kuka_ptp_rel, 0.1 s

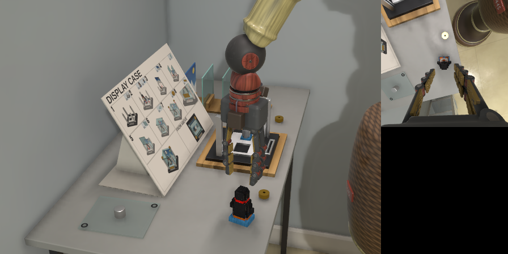R joints -11 4 40 106 -1 30 -49, 472 82 145, 0 -1 -100, -87 49 -1, 54. Torso joints 235. Base. Camera 527 1096 794, 5 -88 -47, -100 -4 -3

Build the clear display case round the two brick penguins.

PTP_REL {A1 -0.11, A2 0.10, A3 0.10, A4 -0.03, A5 -0.02, A6 -0.18, A7 0.12}
